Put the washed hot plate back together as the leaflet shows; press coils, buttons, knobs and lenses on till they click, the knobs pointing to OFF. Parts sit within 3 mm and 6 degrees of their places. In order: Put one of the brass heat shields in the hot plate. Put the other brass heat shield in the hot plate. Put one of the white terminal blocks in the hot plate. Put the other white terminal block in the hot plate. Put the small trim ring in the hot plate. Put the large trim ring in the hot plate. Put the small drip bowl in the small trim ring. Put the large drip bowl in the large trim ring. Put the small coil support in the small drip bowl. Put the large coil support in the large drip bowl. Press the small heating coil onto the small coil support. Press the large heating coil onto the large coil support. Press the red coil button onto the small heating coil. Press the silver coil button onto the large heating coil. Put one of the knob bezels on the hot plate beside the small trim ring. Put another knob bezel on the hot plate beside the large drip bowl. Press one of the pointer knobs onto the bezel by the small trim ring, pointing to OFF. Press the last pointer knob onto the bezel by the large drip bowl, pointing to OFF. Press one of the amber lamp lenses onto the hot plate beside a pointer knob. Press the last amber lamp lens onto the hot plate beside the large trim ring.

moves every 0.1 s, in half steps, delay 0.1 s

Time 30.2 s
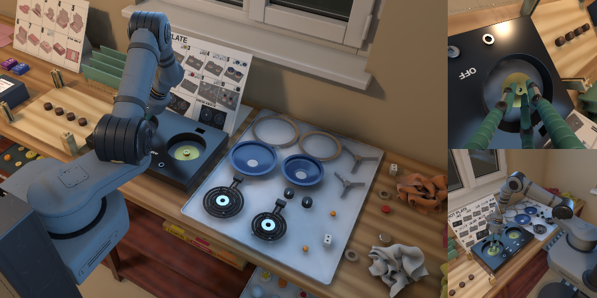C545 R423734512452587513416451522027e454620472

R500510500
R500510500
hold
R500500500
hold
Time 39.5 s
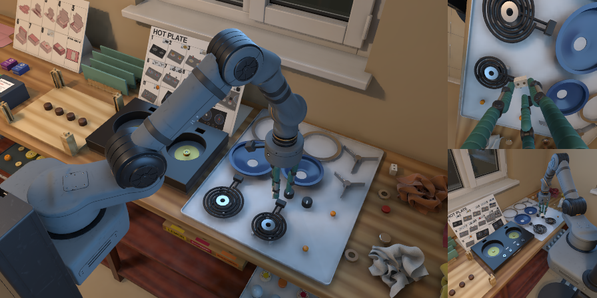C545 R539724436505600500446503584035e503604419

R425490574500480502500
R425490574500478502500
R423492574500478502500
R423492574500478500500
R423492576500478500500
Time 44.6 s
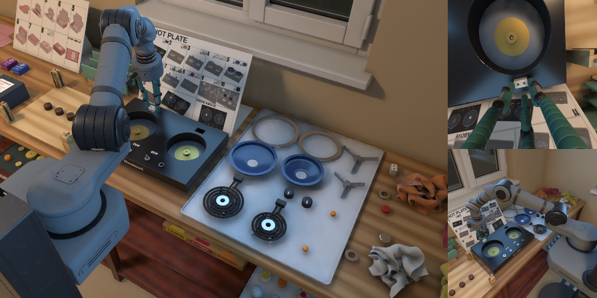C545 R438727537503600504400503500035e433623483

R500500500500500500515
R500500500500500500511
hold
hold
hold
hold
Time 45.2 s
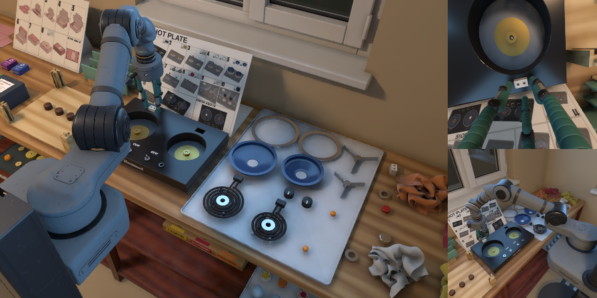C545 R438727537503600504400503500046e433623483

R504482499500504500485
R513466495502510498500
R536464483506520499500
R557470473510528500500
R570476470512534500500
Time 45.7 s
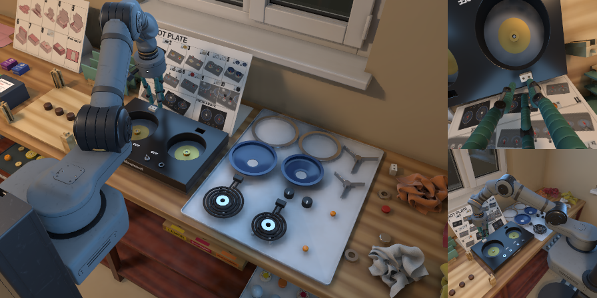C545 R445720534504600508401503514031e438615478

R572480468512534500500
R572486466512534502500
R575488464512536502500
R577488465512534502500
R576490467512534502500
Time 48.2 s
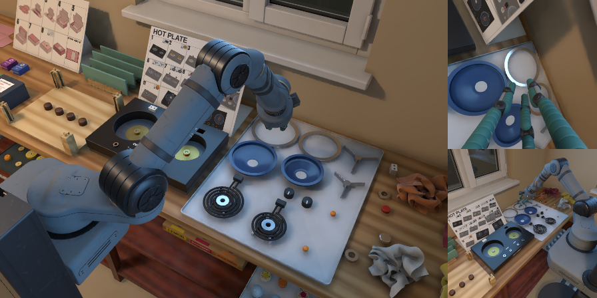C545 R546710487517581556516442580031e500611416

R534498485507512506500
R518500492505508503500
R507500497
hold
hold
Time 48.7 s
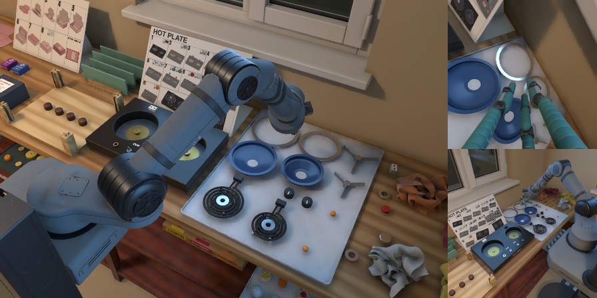C545 R551710485518579558523439576031e503613413

hold
B500498500
B500490500
B500479500
B500468500
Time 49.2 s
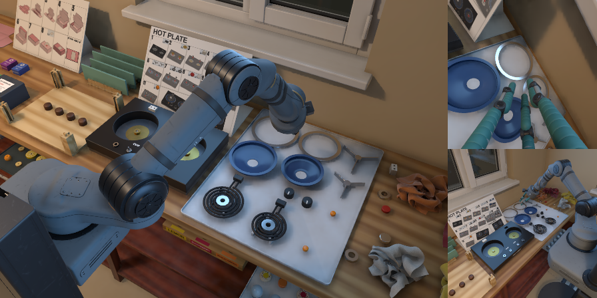C545 R554710483518579558523439576031e506613411

B500458500
B500450500
R502500498 B500444500
B500439500
B500435500
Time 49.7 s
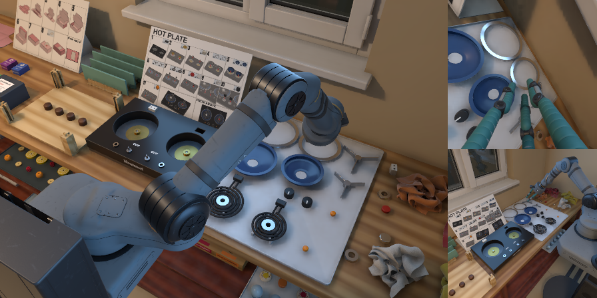C545 R578710469518579558523439576031e530613397

B499433500
B499434500
B500437500
B500440500
B500445500
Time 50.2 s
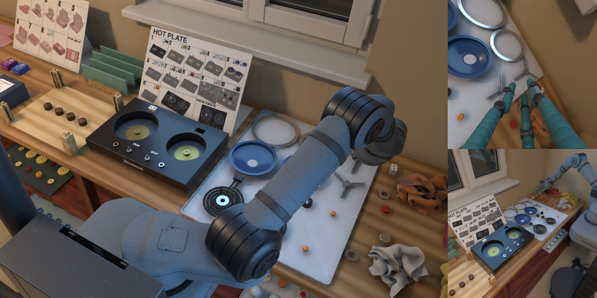C545 R609710451518579558523439576031e561613379

B500454500
B500463500
B500472500
B500482500
hold
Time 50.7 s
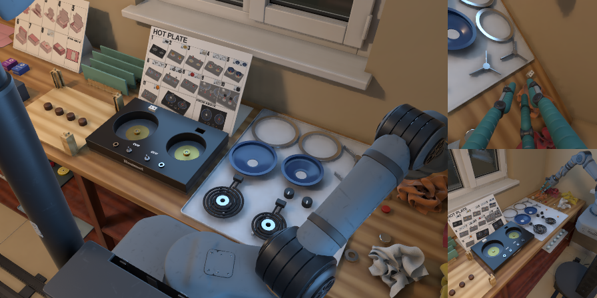C545 R626710441517579558523439576031e577613370

hold
hold
hold
hold
hold
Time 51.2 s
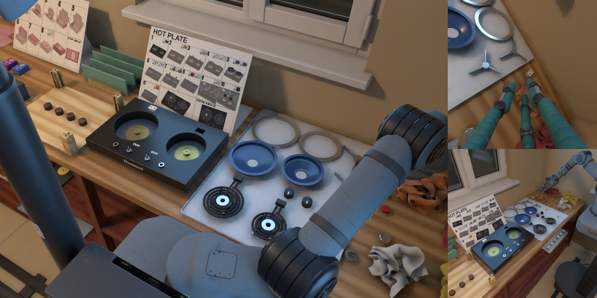C545 R625710441518579558523439576031e577613370

hold
hold
R508506512
R519516528
R529536547
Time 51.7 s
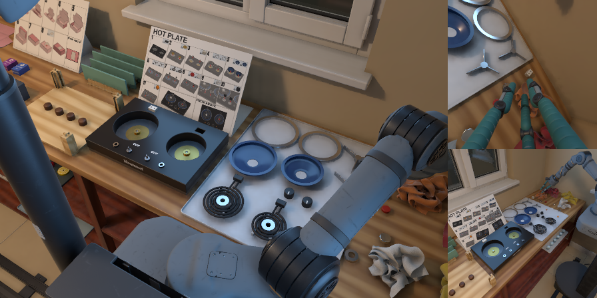C545 R627711444517579558523439576031e579615372

R536554561
R541560566
R541556566
R532546552
R523534537
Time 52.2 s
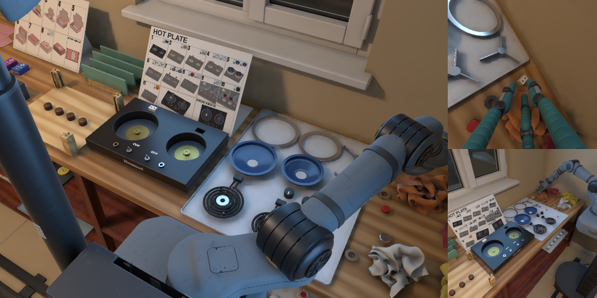C545 R636725459516580558523440576031e585631385

R517520524
R511514515
R507510508
R503506505
R502502502
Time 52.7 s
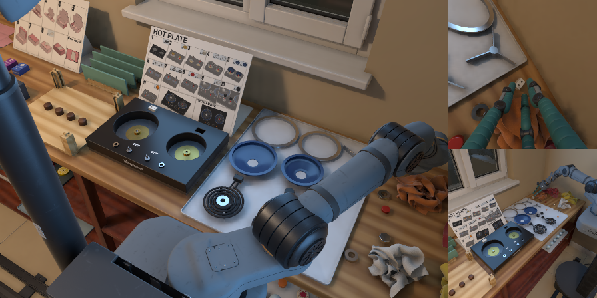C545 R639730464517579558523439576031e585641391

hold
hold
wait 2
R503510507
R505518513
R505522517
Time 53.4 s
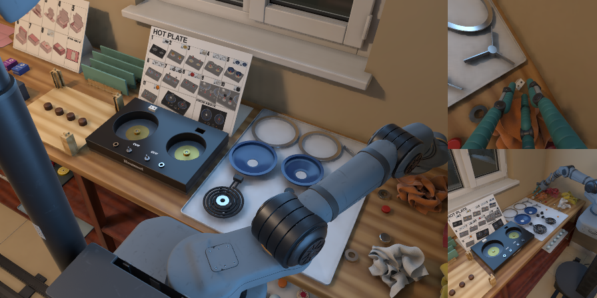C545 R640732465518579558523439576031e585644392

R505522515
R505524515
R507522516
R504514511
hold
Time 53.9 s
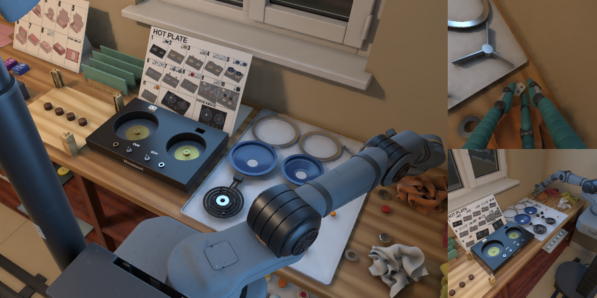C545 R641737469517579558523439576031e584653395

hold
R500500500500500500481
hold
R500504502
hold
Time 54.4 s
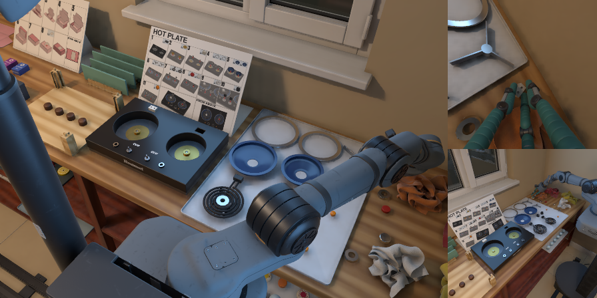C545 R641738469518579558523439576023e584654396

hold
hold
hold
hold
hold
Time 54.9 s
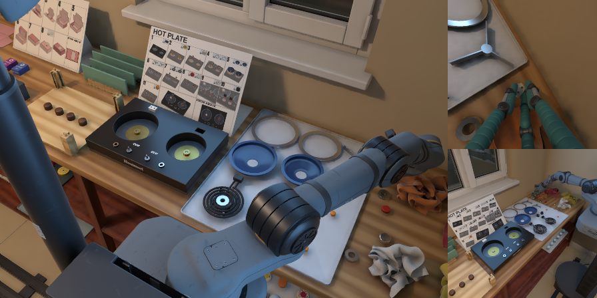C545 R641738469518579558523439576021e584655396

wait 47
R496482501498498500500
R483464505496494499500
R451458510494486499500
R419464516492480498500
R399470522492476500500
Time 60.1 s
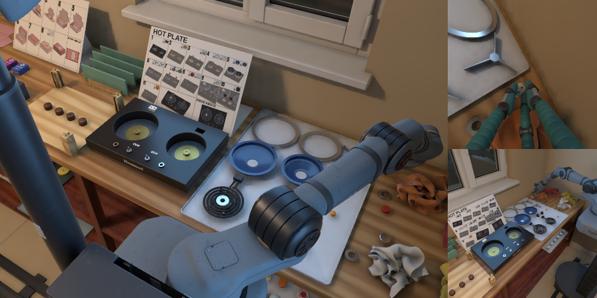C545 R632730471514581557515442580021e582641397

R393476523489476502500
R391480522491474502500
R391482522492474500500
R391484522494474501500
R389486524493472503500
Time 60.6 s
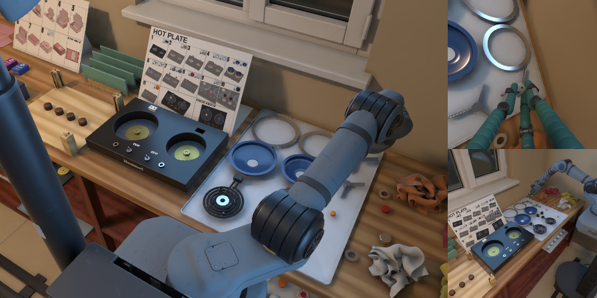C545 R603724478502585553496448585021e571626403

R388488526493472503500
R390488526495474503500
R391488524496474501500
R391490522498472502500e458488518
R391490524497472504500e458492518
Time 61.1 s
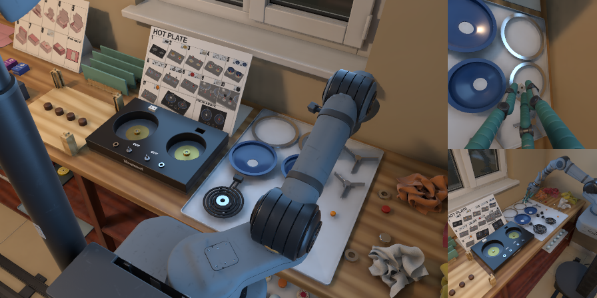C545 R573721484488587547475451583021e559620409

R393490523497474504500
R391490524499474504500
R389492524499474504500
R391492522501474504500
R393494523501474504500
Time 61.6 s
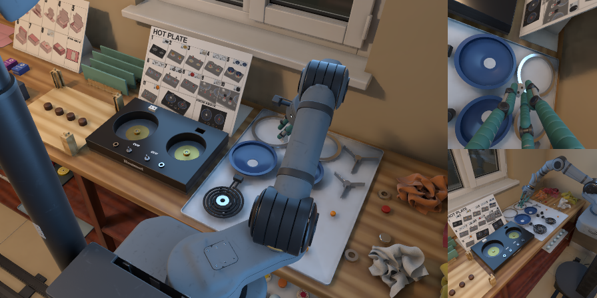C545 R544719491475587542457451576021e547618416

R391494522503474505500
R393494525504474503500
R391496524504474503500
R393496523503474505500
R393498523505476505500
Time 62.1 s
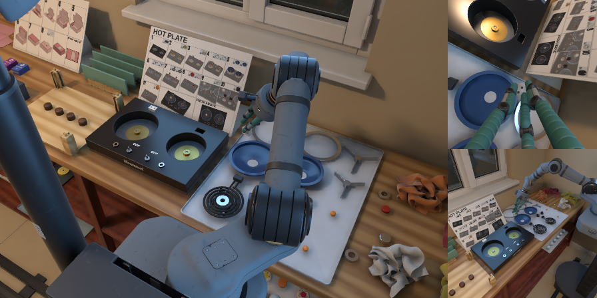C545 R514717497462585536441448562021e534620423

R393500523507476508500
R393502523507476508500
R397504524507476506500
R414508519507480504500
R438512514505486503500
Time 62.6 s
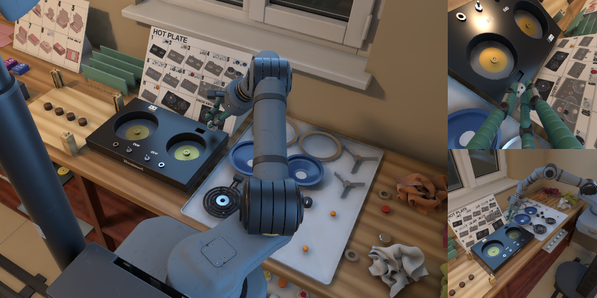C545 R487719504451581531432442545021e521627431

R463510509503492505500
R478510506504494503500
R489510502
R496506501502498500500
hold
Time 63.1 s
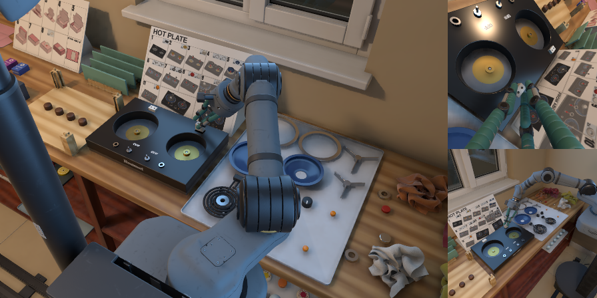C545 R481721505448580530431440540021e519631433

hold
R500502500
hold
hold
hold
hold
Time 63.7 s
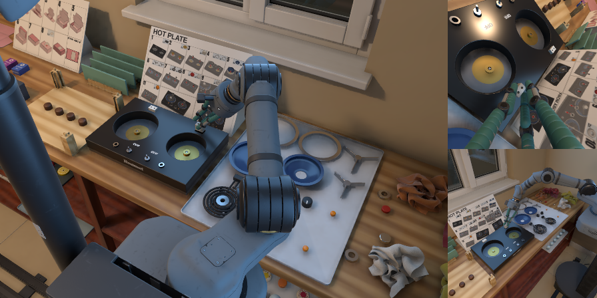C545 R481722505448580530431440540021e519631433

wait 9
R500502500
R498504500
R498508500
R498508500
R500508500
R500508500
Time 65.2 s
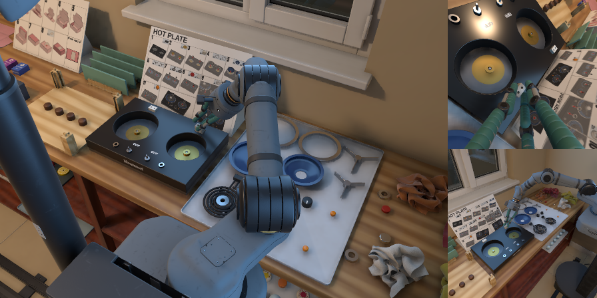C545 R481723505448580530431440540021e519632433

R500510500
R500510500
R500508500
R500508500
R500508500
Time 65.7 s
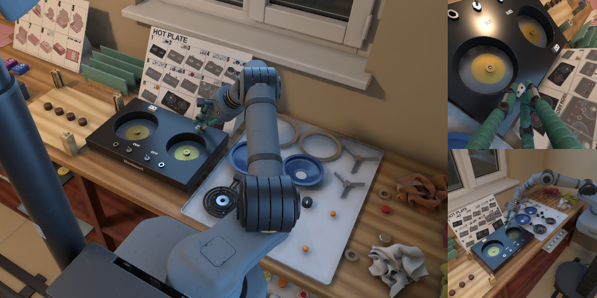C545 R481726505448580530431440540021e519634434

R500508500
R500506500
hold
R500502502500500500500
R500502500
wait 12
R500502500498500500514
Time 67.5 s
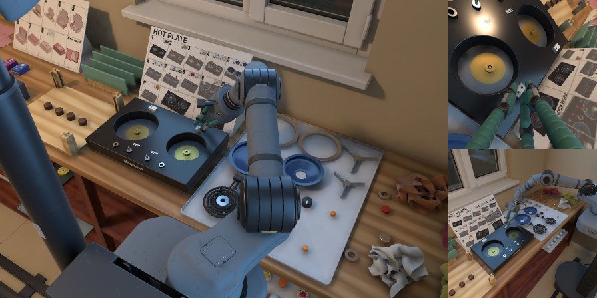C545 R481726505447579531431439539021e519635434

R500500500498500500511
hold
R500500500
hold
hold
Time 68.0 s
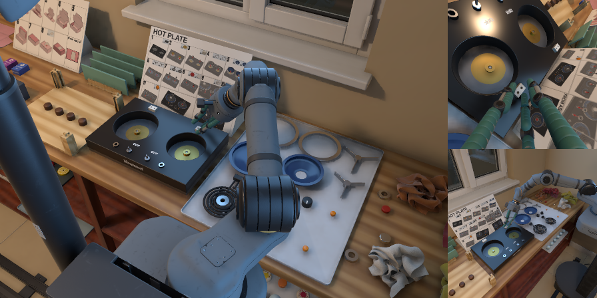C545 R480726505448580530431440540032e519634434

hold
hold
R506484499498500498500
R517466495499500494510
R543456491498500489500
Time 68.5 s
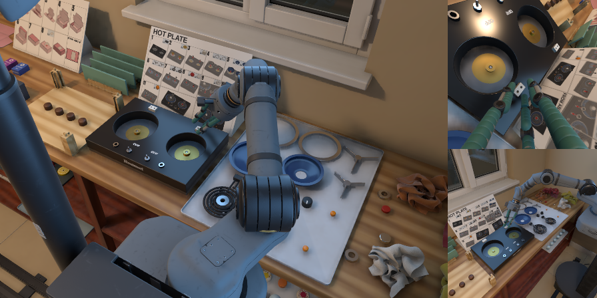C545 R482723505449581530430441540034e519631433

R571460484495500487500
R592472480493502486500
R600486480493502484500
R604496479491500484500
R603502478491500484500
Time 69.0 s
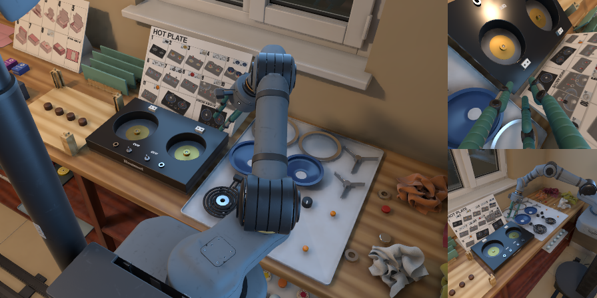C545 R506716499461588526423453544042e528622429

R603508478493500482500
R604510479493500482500
R604512479493502484500
R603514478493502484500
R600518480493500482500
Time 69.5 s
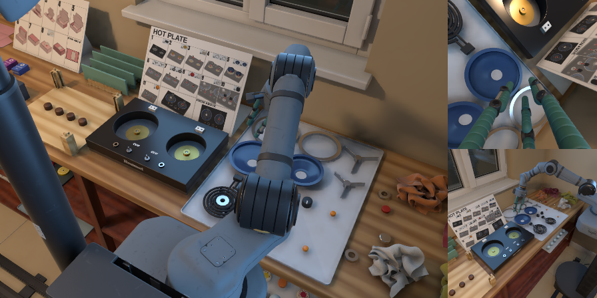C545 R534719493474594521418467547042e538622428

R601520478493500482500
R600520480493502482500
R602522480493502482500
R598524480495502483500
R600528480495502483500
